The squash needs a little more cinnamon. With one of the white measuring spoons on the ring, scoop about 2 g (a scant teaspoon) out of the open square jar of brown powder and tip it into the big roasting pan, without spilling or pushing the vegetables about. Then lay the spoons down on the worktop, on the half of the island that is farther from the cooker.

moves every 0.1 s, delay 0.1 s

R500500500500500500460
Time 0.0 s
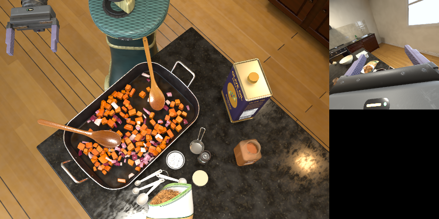C569 R410684363507507400400504494110e454649475

R503501494501498501460
R508502485503495503460
R515506474506492505460
R524510463508489507500
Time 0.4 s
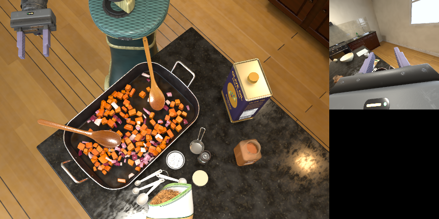C569 R413686357513512402401500487034e451649471

R530515460509488507500
R533519461508488507500
R534521464508489507500
R535524467508489507500
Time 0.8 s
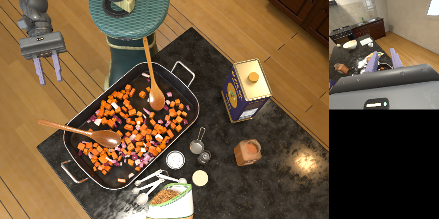C569 R427694340528527408405492469034e443650459

R537527469507489507500
R536528472507490506500
R537529474507490506500
R537531477507490506500
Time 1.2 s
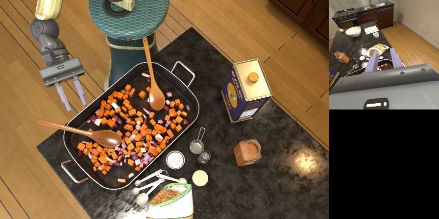C569 R443706327539540417413487453034e439654446

R538533479507490506500
R537534480507490506500
R536536482507490506500
R535537484507490506500
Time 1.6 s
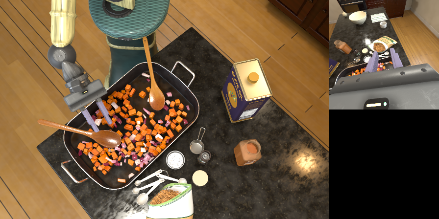C569 R460722317547553429423486438034e438660431

R535539485507490507500
R534540487507490507500
R533542488508490506500
R531542490508489506500
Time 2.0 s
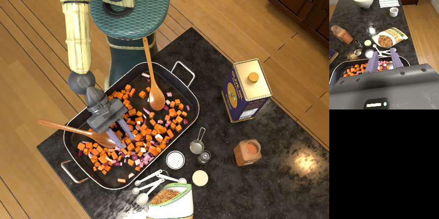C569 R475740311551565444435486425034e443669416

R530543490507489507500
R529544490507489507500
R527545489508489507500
R524545486508489507500
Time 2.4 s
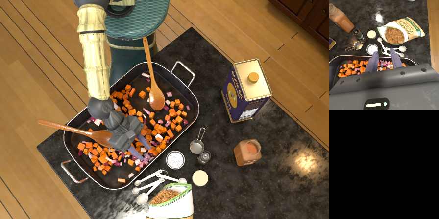C569 R487759306552576461450490414034e452682401

R523545484508489507500
R521546485508488507500
R518545487508489507500
R515542489507490506500
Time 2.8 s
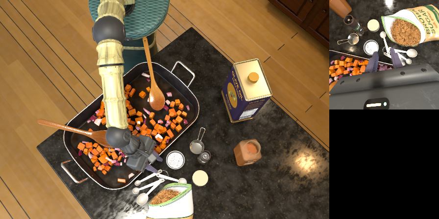C569 R497780300548586481467497406034e462706386

R512539491505493504500
R509537493502497502500
R506532495
R504522497
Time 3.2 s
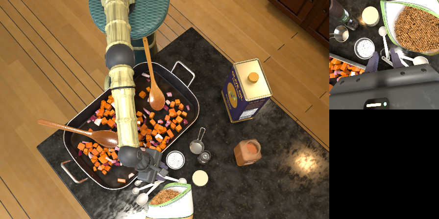C569 R501796297545589488473500404034e465727380

R502512499
R500505500
hold
hold
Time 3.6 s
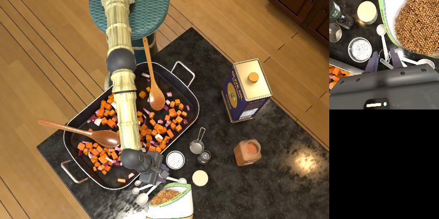C569 R501800296545588488473500404034e466729379

hold
hold
R500499500
hold
hold
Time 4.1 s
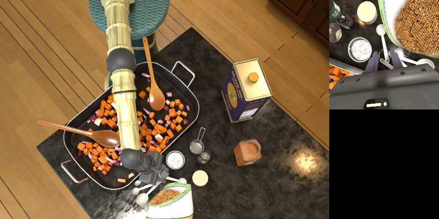C569 R501799296545588487473500404034e466729379

hold
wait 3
R500500500500500500484
R502501499
R504502499
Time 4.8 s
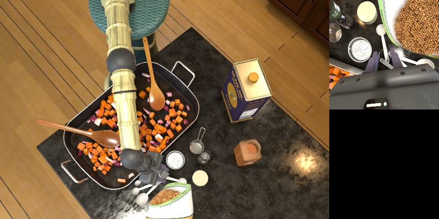C569 R502800296545588487473500404021e466730379

R504502498500501500500
R504502498
R504503498500501500500
R504502498
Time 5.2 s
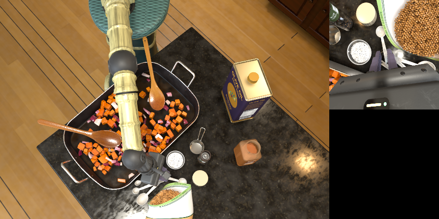C569 R503801296545588487472500404018e467733379

R505501498500501500500
R505500497
R505501498
R504503499
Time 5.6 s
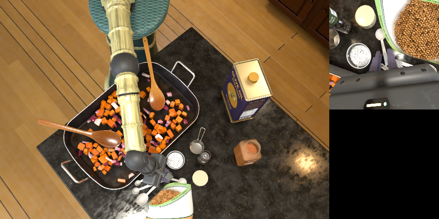C569 R506801294545588487471500404018e468737379

R503504499
R502504500
R501505500500501500500
R500505500
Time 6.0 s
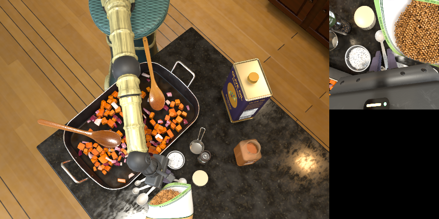C569 R507803294545588487471500404018e469739379

R500505500
R500504499
R500504500
R500504500
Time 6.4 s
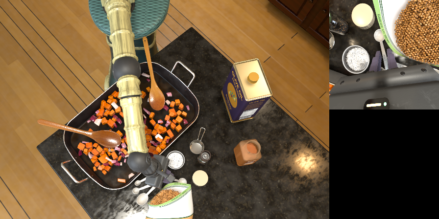C569 R507806294545588486470500404018e469741379

R500504500
R500500500
hold
hold
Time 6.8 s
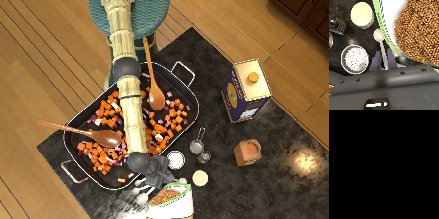C569 R507806294545588486470500404017e469741378

hold
hold
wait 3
R500500501500500500482
R500499501499499499500
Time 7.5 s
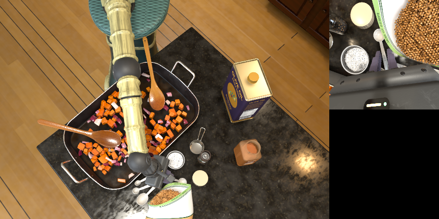C569 R507806294545588486470500405014e469741379

R500498502499496500500
R501495504499492500500
R502486506498490500500
R502475507498490500500
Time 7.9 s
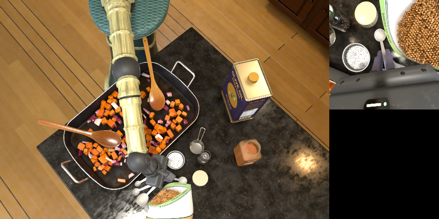C569 R507804295546588489480498402009e468739379

R502463508500493499500
R503457508502497497500
R504452510505500495500
R506449513508503493500
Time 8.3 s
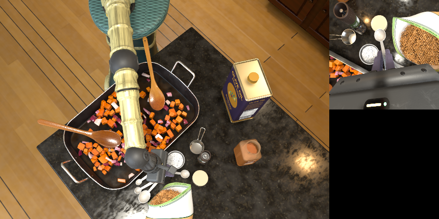C569 R509785299550586494486501401009e467728380

R510451515508506489500
R513456516506507487500
R515463516504509486500
R518470514501511486500
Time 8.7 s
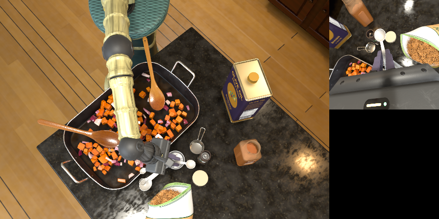C569 R514766306565576495476514404009e463709385

R519480513498514488500
R520487512496516491500
R520492511494517495500
R520494510493517498500
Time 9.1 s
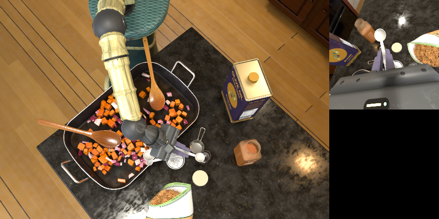C569 R523760310572565475457513411009e460691394

R519496509492517500500
R518497508492517501500
R515498507493515502500
R513499506495512503500
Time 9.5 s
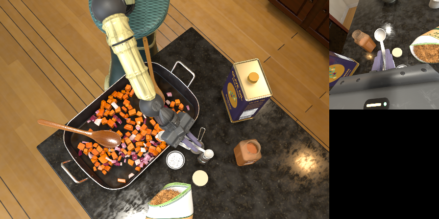C569 R531758314562561451436503423009e461682401

R512500505496512503500
R514500506496513504500e484509491
R515500506496515504500e494511491
R516500506496516504500e512507495
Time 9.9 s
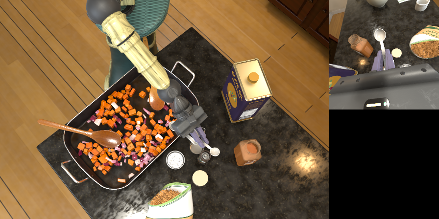C569 R537759317548560436422495437009e457685399

R518502507496516505500e525504499
R517505506497515505500
R516507506498515506500
R516508506498515506500
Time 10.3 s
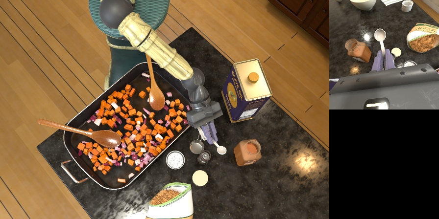C569 R544761319527560424411486457009e470687399

R517509506499515506500
R513508504500512505500
R509506504500509504500
hold
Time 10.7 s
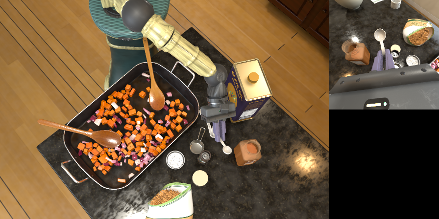C569 R550764321508560421406479474009e483692399

R501500501
hold
hold
hold
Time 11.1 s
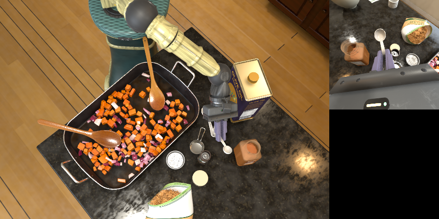C569 R550764322507560420405479475009e484693399

hold
hold
hold
R501505504502500498500
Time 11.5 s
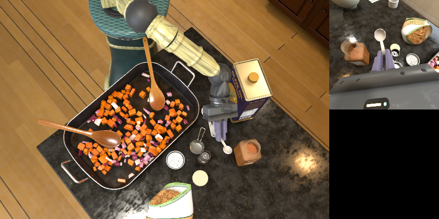C569 R551764322507560420406479475009e484693399

R502511509505500495500
R502520514509500492500
R502528516511501491500
R502535517511502494500
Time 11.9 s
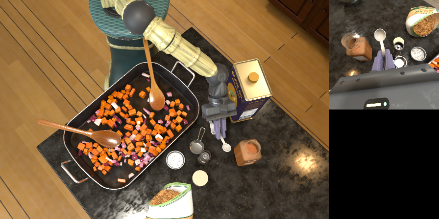C569 R551773327513568428404492474009e481694397

R503537516510502498500
R503538513510502500500
R501537510510502501500
R501534507510502501500
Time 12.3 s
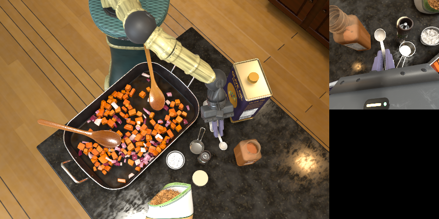C569 R552789333512578439403497476009e483702393

R501531505509501501500
R501527504508500501500
R500523504507500500500
R500518502507500500500
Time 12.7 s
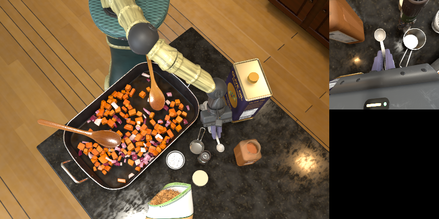C569 R553802334511585449403498477009e485711389

R500513501506500500500
R500508501
R499504500502500500510
R499502500
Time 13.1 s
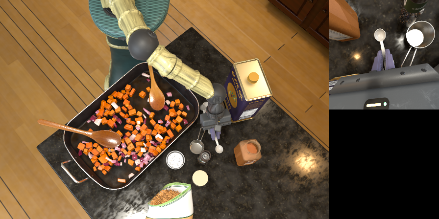C569 R553806335511588454403500477019e484715388

hold
hold
hold
hold
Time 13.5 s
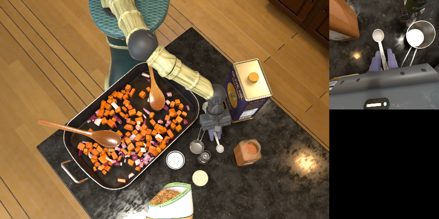C569 R553806335510588454403500477019e484715388

hold
hold
hold
R503500498
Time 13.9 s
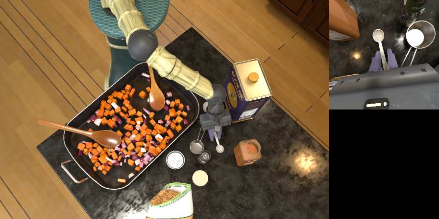C569 R553806335510588454403500477019e484715388

R505499495500500500481
R504499496
R502499499
hold
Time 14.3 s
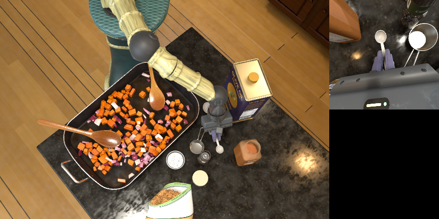C569 R554806333510588455403500477009e485716388

R500499500499500499500
R501499499499500497500
R502499497499500496500
R503499494498500496500
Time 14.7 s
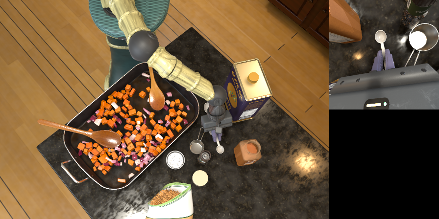C569 R555806333514588454403503477009e484716387

R504499491498500496500
R505499488
R505500487
R504500487500498501500
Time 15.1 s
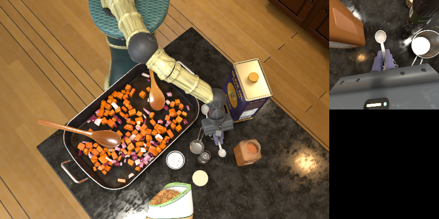C569 R557806328516587453403506477009e485719387

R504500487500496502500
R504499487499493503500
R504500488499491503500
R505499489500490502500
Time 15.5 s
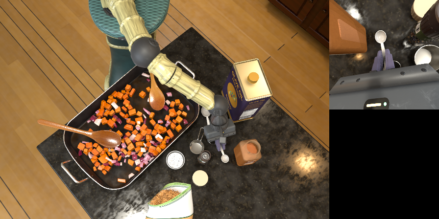C569 R558806322517587454405502467009e486724386

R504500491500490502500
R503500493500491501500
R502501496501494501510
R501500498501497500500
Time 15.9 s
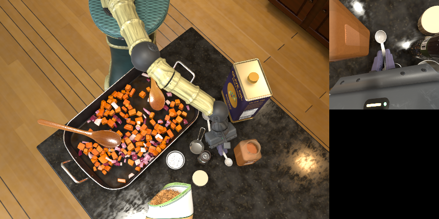C569 R560806319521588457410500456010e486728385

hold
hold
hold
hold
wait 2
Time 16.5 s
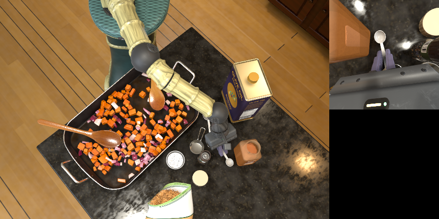C569 R560806319521588458411500455011e485729384

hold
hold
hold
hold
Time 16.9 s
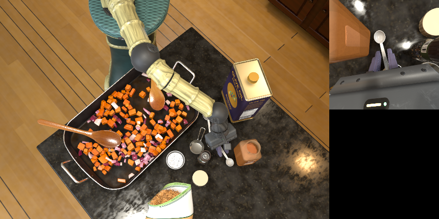C569 R560806319521588458411500455019e485729384

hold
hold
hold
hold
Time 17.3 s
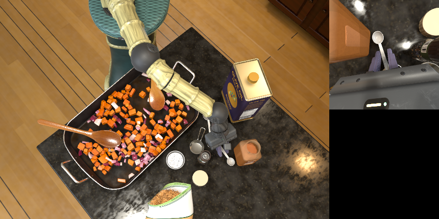C569 R560806319521588458411500455019e485729384

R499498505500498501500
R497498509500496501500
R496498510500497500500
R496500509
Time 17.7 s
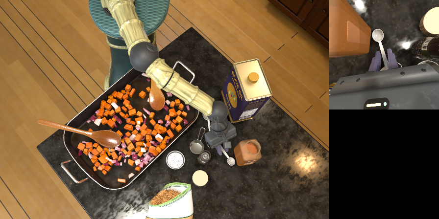C569 R559806322522588459412499452019e483726384

hold
R499500501
hold
R499499500500500500480
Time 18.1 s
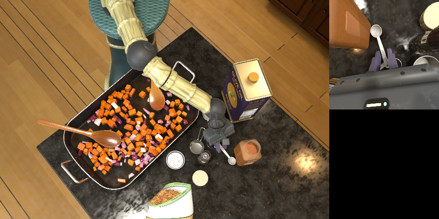C569 R558806323523588459413500452019e482725384

hold
hold
hold
R501499499499500499500
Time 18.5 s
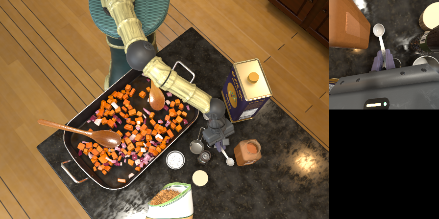C569 R558806323523588459413500452010e482725384

R501497497498500496500
R501497496497499496500
R502499494
R503500493499499499500
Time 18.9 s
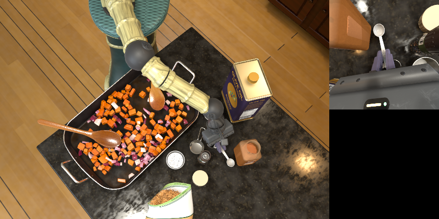C569 R559805322526586456413502451010e481725384

R503500493
R502500492501499501500
R502502495503499504500
R502502498503500504510
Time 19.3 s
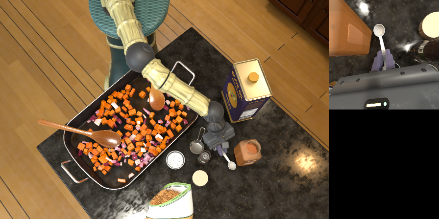C569 R560805319526587458414502450010e483729384

R501501499
hold
hold
hold
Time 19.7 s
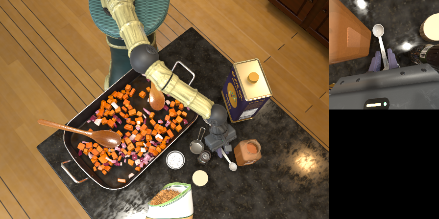C569 R560806318524588460413500450020e485730384

hold
hold
hold
R498500504502499502500
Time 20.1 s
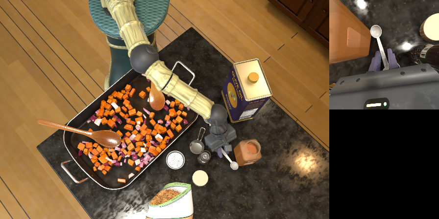C569 R560806318524588460413500450020e485730384

R497500507504498503500
R497501508505498503500
R497502507504498503500
R499501505
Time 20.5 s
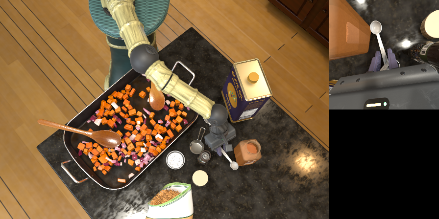C569 R559806321521591465415500448020e485730384

R500500502501500500500
hold
R500500500500500500480
R500500500
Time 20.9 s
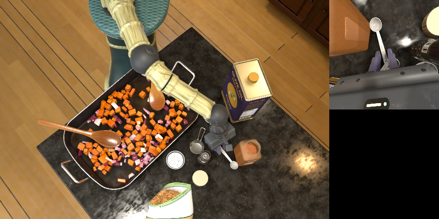C569 R559807322520592467415500447020e485730384

hold
hold
R500499500
R500494500500501500500
